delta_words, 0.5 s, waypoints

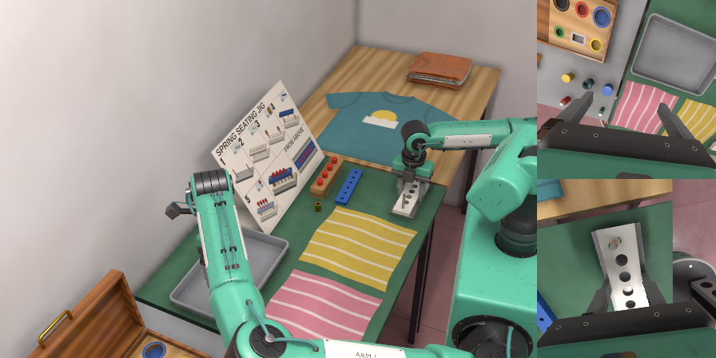R 349 1173 1379, 1 100 -1, 88 -1 -47, 51. L -158 941 908, 0 100 0, 34 0 94, 110. Base. Camera 1200, -4 62 78, 100 6 0

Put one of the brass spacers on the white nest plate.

R up 11 tipaway 0 open 17 L right 0 tipaway 0 B500500500
